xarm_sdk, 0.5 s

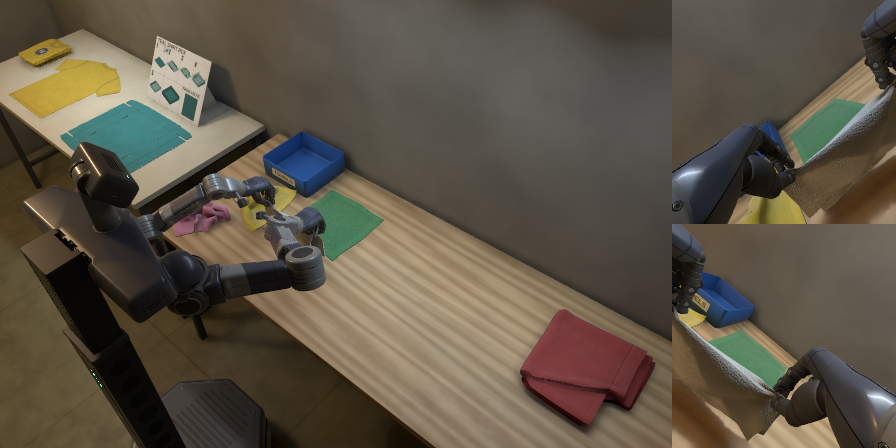R 602 -110 953, 33 6 -94, 93 12 34, 2, tips 18 33 124, 22 51 126, 8 49 126, -13 47 122, -28 49 109. L 604 101 953, 33 -7 -94, -93 15 -34, 0, tips 16 -37 125, 22 -53 126, 5 -52 124, -12 -47 122, -28 -49 110. Base. Camera -304 -1165 2305, 50 52 -69, 68 -73 -6
right.set_servo_cartesian([601.5, -110.0, 953.3, 160.1, -0.9, 97.9])
right.set_gripper_position(17)
right.move_thumb(17.6, 33.3, 124.4)
right.move_index(22.0, 51.3, 126.0)
right.move_middle(8.0, 49.1, 125.9)
right.move_ring(-12.8, 47.2, 122.0)
right.move_little(-27.7, 49.2, 109.5)
left.set_servo_cartesian([603.9, 101.2, 952.6, -160.4, -1.0, -99.8])
left.set_gripper_position(4)
left.move_thumb(15.8, -36.9, 124.7)
left.move_index(21.7, -52.7, 126.4)
left.move_middle(4.6, -52.0, 124.1)
left.move_ring(-12.5, -47.0, 122.0)
left.move_little(-28.0, -49.3, 109.5)
base.move(0.0, 0.0, 0.0)

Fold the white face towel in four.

right.set_servo_cartesian([598.3, -109.8, 945.4, 159.3, -0.9, 97.9])
right.set_gripper_position(3)
right.move_thumb(19.4, 65.2, 110.5)
right.move_index(18.5, 30.9, 116.2)
right.move_middle(5.2, 39.4, 120.4)
right.move_ring(-12.8, 47.9, 122.0)
right.move_little(-27.6, 49.2, 109.5)
left.set_servo_cartesian([599.6, 101.0, 945.1, -159.3, -0.7, -99.8])
left.set_gripper_position(0)
left.move_thumb(18.8, -69.2, 109.7)
left.move_index(18.8, -30.1, 115.9)
left.move_middle(4.9, -46.1, 121.4)
left.move_ring(-12.4, -46.8, 121.9)
left.move_little(-27.9, -49.2, 109.5)
base.move(0.2, -0.2, 0.0)
